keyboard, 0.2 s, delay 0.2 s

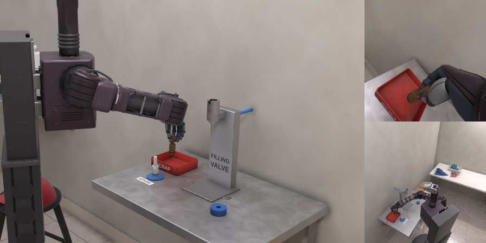R -20 646 1853, 0 100 0, 54 0 84, 6, tips 13 29 104, 18 48 106, 3 48 105, -10 42 102, -24 43 92. Base. Camera 775, 1 29 96, 100 -3 0

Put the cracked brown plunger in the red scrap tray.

> d1 f26 s1 x6
